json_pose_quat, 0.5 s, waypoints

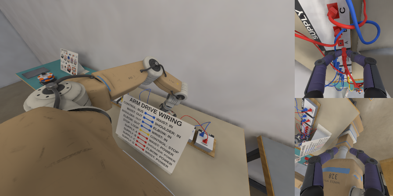R 315 -299 1280, -20 36 -91, -57 -80 -19, 28, tips 0 -23 146, 0 22 146. L 411 348 925, -11 32 -94, -97 -23 4, 6, tips 0 12 144, 0 -10 144. Base. Head 50 44. Camera 69 62 1527, 46 56 -69, 77 -64 0
{"right": {"position": [0.315, -0.299, 1.280], "rotation": [0.147, -0.937, 0.279, 0.152], "gripper": 0.028, "thumb": [0.000, -0.023, 0.146], "index": [0.000, 0.022, 0.146]}, "left": {"position": [0.411, 0.348, 0.925], "rotation": [0.093, -0.770, 0.614, 0.146], "gripper": 0.006, "thumb": [0.000, 0.012, 0.144], "index": [0.000, -0.010, 0.144]}, "base": [0.000, 0.000, 0.000], "head": [0.874, 0.759]}

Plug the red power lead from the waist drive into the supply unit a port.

{"left": {"position": [0.419, 0.351, 0.912], "rotation": [0.093, -0.770, 0.615, 0.145], "gripper": 0.000, "thumb": [0.000, -0.017, 0.126], "index": [0.000, 0.031, 0.113]}, "head": [0.871, 0.760]}
